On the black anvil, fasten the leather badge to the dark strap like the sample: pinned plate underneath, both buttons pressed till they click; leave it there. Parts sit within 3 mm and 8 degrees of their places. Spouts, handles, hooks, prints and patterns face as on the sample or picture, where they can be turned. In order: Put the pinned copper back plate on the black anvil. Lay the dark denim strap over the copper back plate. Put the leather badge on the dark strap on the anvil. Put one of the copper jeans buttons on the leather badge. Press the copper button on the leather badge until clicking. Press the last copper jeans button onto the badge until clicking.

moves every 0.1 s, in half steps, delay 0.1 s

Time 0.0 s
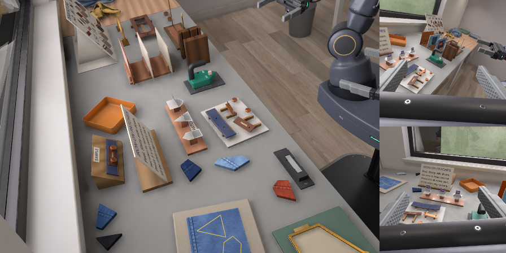C542 R557635539417507445444488582110e649582527 L588627434431507572569476568110e691583413

hold
R491496493
R476492480
R457484464504496496500
R437478447509494491500
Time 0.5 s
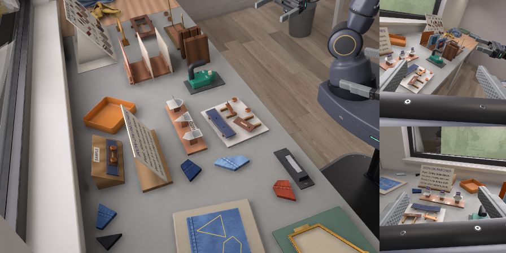C542 R554634536417507445444488582110e650583527 L588627434431507572569476568110e691583413

R424476436515490489500
R420476431519488486500
R418476431521486484500
R420476431521486486500
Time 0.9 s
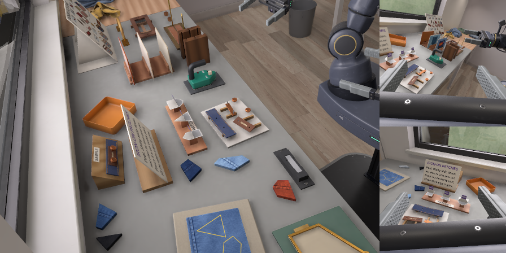C542 R538629523423521440437484576110e648582529 L588628434431507572569476568110e691583413

R418478429521486486500
R418478429523488488500e431486520
R418480431523488488500
R416482431523486488500
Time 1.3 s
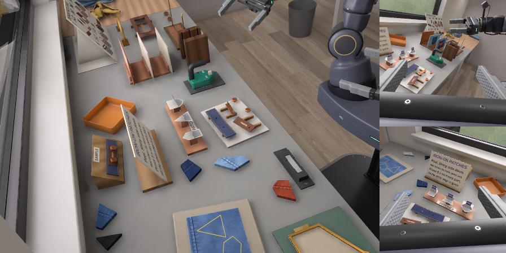C542 R521625508432538438428480566110e637580534 L588628434431507572569476568110e691583413

R418486433523486490500
R418486433525486492500
R418486433525488492500
R420486439523488492500
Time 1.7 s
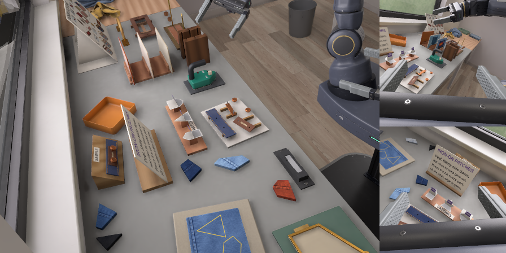C542 R505622494442554439420475554110e618579541 L588628434431507572569476568110e691583413

R421486441522488494500
R418488437524488496500e351552523
R416490435526488498500
R418492433526488498500
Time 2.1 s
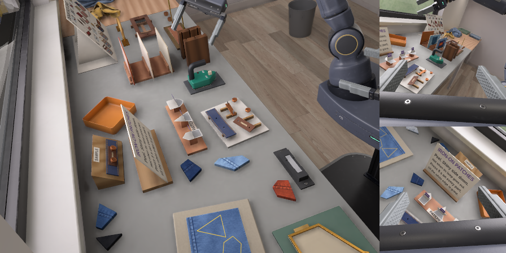C542 R488620481450566444414471542110e590587551 L588628434431507572569476568110e691583413

R420492439522490498500
R431492446516494501500
R448492458510496501500
R465494471
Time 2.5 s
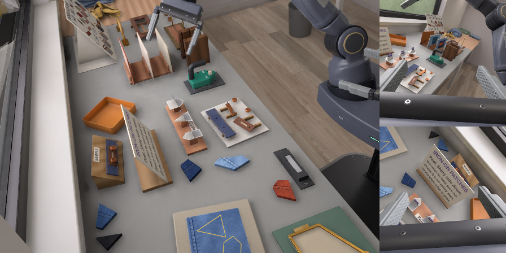C542 R472618469455574451411467532110e565598537 L588628434431507572569476568110e691583413

R481494486
R492496495
R498496500500500502500
hold
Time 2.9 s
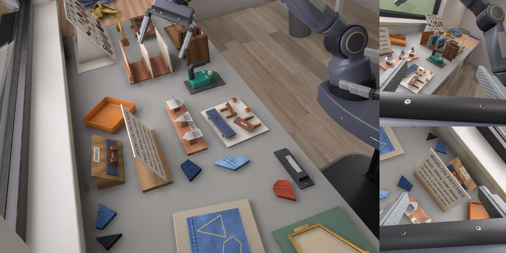C542 R468618466455575451411467531110e559602529 L588628434431507572569476568110e691583413

R502498502
hold
hold
R504496502
R506496501
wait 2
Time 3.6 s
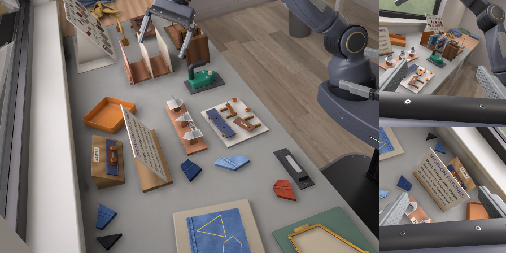C542 R468618466455575451411466531110e559602530 L588628434431507572569476568110e691583413

hold
R515512511500498498500
R532528521502494496500
R553542536505484490500
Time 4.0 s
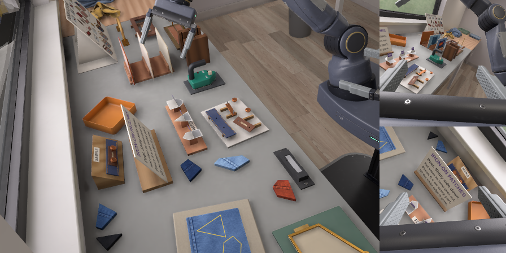C542 R470620467456575451410467530110e560601531 L588628434431507572569476568110e691583413

R570552542507472483500e519496557
R576558548508468479500e515502555
R579560551510466477500
R579560551512466479500
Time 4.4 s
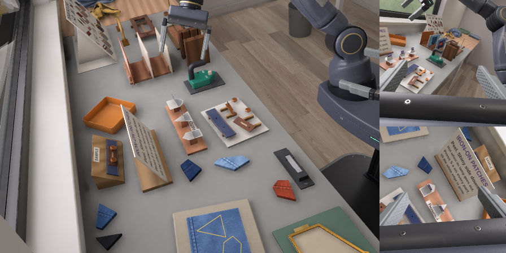C542 R483631476474582449403477512110e565600542 L588628434432507573569476568110e691583413

R579562551512466479500
R577560550514466481500
R575562550514466481500
R564558545513470483500
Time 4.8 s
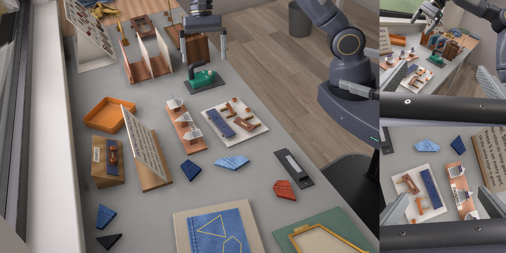C542 R499643486498588453401490487110e569599550 L588628434432507573569476568110e691583413

R556552539511476487500
R536540527507486493500e505502516
R521528514504494496500
R511516507502498498500
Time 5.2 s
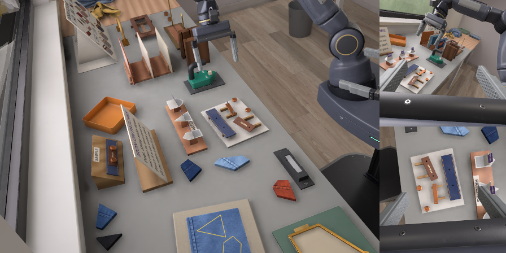C542 R508653493511591459404499473110e571599553 L588628434431507573569476568110e691583413

hold
hold
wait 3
R500500498
hold
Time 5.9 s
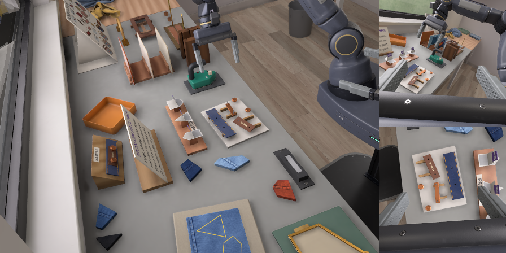C542 R509655493512591460404500472110e571599554 L588628434431507572569476568110e691583413

R502498500
hold
hold
R504518502502500500500
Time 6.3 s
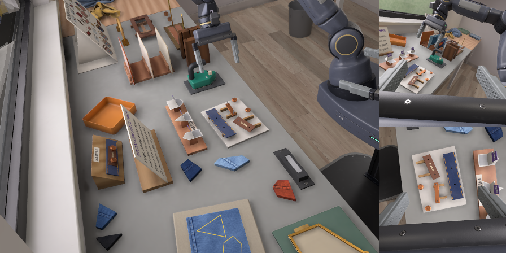C542 R509655493512591460404500472110e571599554 L588628434431507572569476568110e691583413

R508542501504500500460
R514574505506500501460
R519594506508500501460
R521608510510500501460e487516509
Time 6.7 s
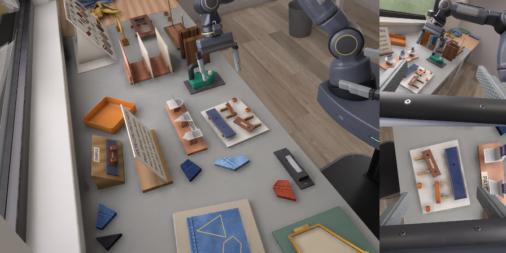C542 R511666494512592463404501472099e571599554 L588628434431507572569476568110e691583413

R521606508510498501460e481520508
R519598508510498501460e480520504
R515578507508500501463e482516500
R512558503506500501500e486514499
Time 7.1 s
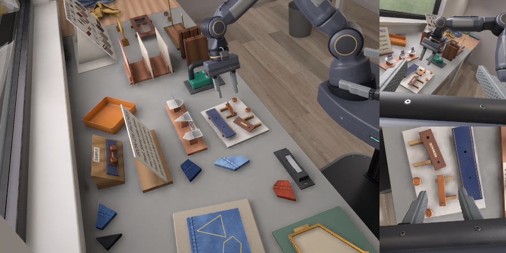C542 R514687495512594469404503471041e568603556 L588628434431507572569476568110e691583413

R508536503
R504516502
hold
hold
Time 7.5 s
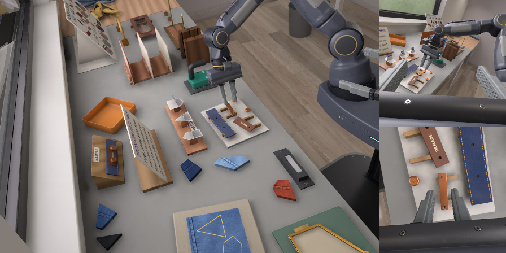C542 R515694496511595471404503471026e565605556 L588628434431507572569476568110e691583413

hold
R504506498492500501500
R504516498486502499500
R504532500484502497500
R502540500486502499500
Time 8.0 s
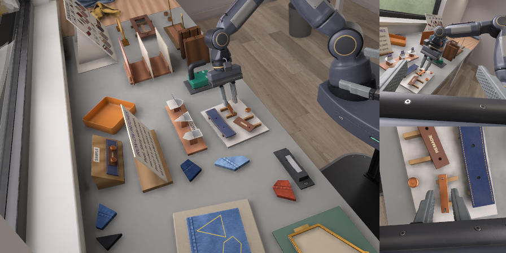C542 R516696495511593465404501472026e565606557 L588628434431507572569476568110e691583413

R502538498490500501500
R502526500
R502514500
hold
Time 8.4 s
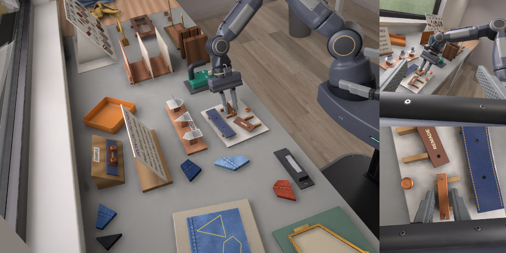C542 R516704495512591460404500472026e563611560 L588628434431507572569476568110e691583413

hold
R502498500500500500487
hold
hold
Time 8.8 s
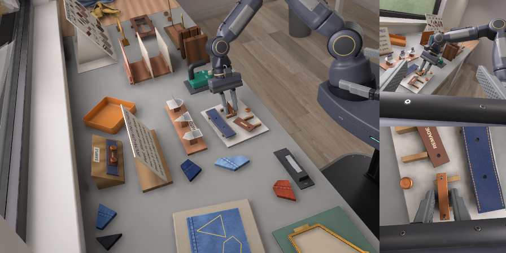C542 R516704495512591460404500472026e563611560 L588628434431507572569476568110e691583413

hold
hold
hold
R502494500500500500497
R502480500
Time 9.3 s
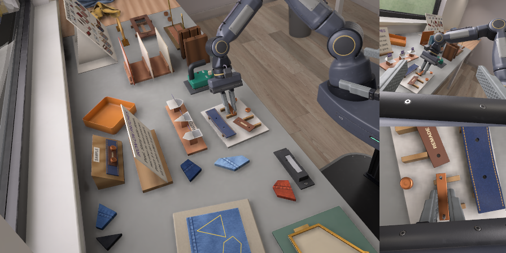C542 R516704495512591460404500472014e562611560 L588628434431507572569476568110e691583413

R504462496
R510452477
R518452454e507480485
R528458427e498484474
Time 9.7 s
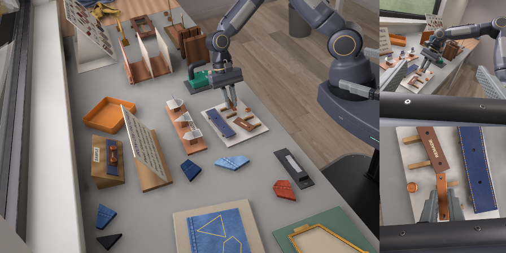C542 R517697492512591460404500472014e565608559 L588628434431507572569476568110e691583413

R532470409e489490465
R537480398500498500500
R537488398
R537494398
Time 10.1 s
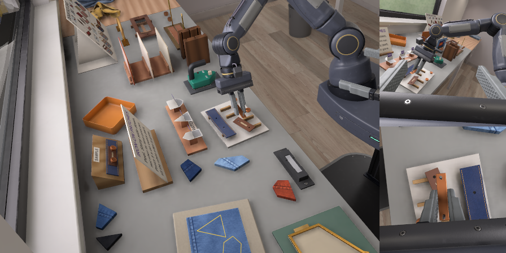C542 R523691473512591461404500471014e563605552 L588628434431507572569476568110e691583413

R537498398
R537500396e471510440
R537502396498498500500
R537508398
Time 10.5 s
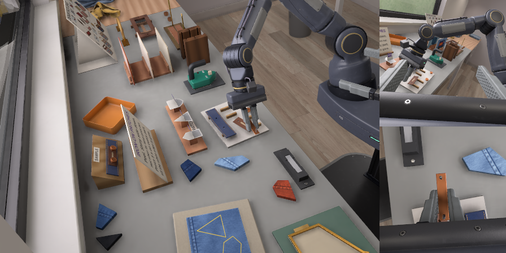C542 R530691452512591461404500471014e558605540 L588628434431507572569476568110e691583413

R536510405
R531512415
R526516430e483518441
R518518454e486518459 L502498502
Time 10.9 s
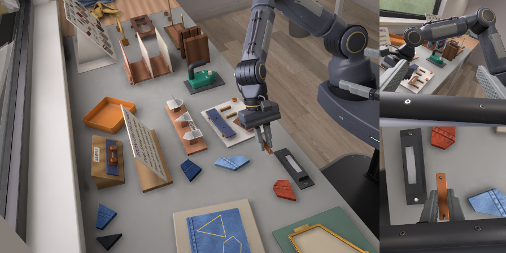C542 R537694433513591460405500470014e553608526 L588628434431507572569476568110e691583413

R512514475e492514477
R505508490
hold
hold
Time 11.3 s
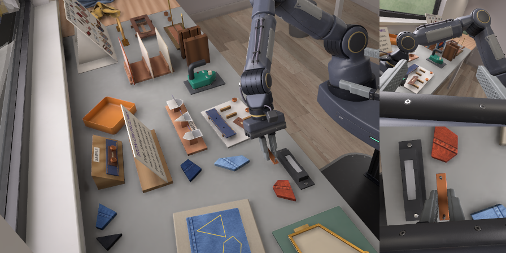C542 R539697428513591460404500470014e552611520 L588628434431507572569476568110e692583413

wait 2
R497484512
R492472527
R483466556
R475472580
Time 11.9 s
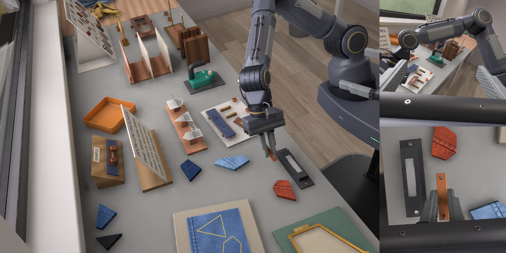C542 R538694430513591460404500470014e553609522 L588627434431507573569476568110e692583413

R466478599
R466486599e518490573
R467494601502500500500e518494569
R465498603e522496566
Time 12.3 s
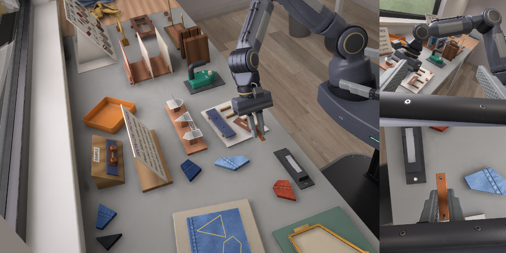C542 R532690448512591460404500470014e557606536 L588627434432507573569476568110e691583413

R465504605500502500500e525498560
R467506605500502500500e525500556
R467510603e520502550
R466514599e516506545
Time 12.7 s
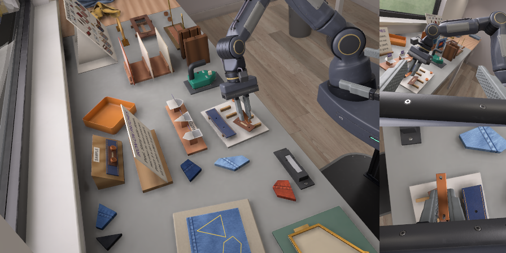C542 R524690470512591460404500471014e562605549 L588628434431507573569476568110e691583413

R466522597e512510541
R471526587e507514536
R478534568
R488538543500502500500
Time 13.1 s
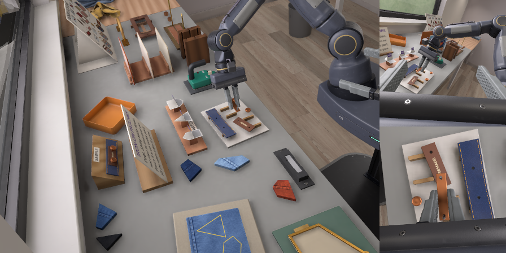C542 R518694489512591460404500471014e565607558 L588627434431507572569476568110e691583413

R496536522
R499528508
R502518500
R502512498
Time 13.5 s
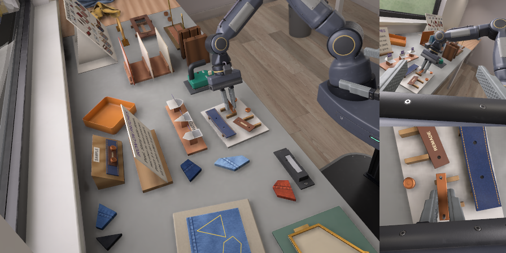C542 R516702495512591460404500472014e563610560 L588627434431507572569476568110e691583413

hold
R502502500502500500509
hold
hold
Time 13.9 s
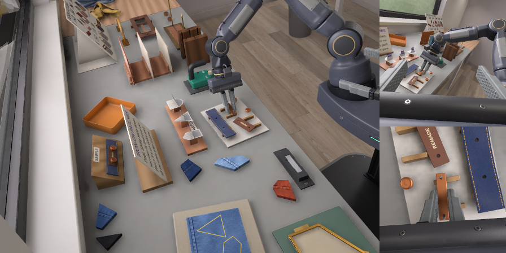C542 R516704495512591460404500472014e562611560 L588627434431507572569476568110e691583413

hold
hold
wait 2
R502494502
R500488504
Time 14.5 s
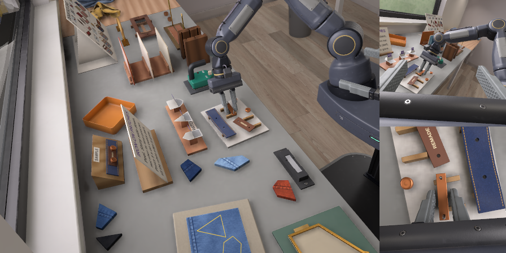C542 R516704495512591461404501472023e562611560 L588627434431507572569476568110e691583413

R500486504
R500488504
R502492502
hold
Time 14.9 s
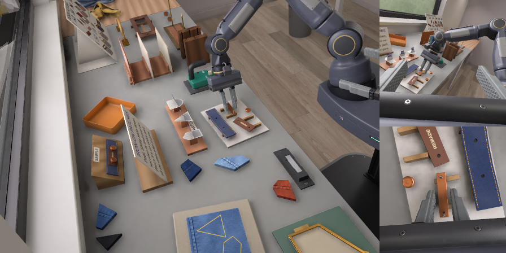C542 R515702496512591460404500472023e563610560 L588627434431507572569476568110e691583413

hold
hold
R502498500498500500489
R502496500
R502480500
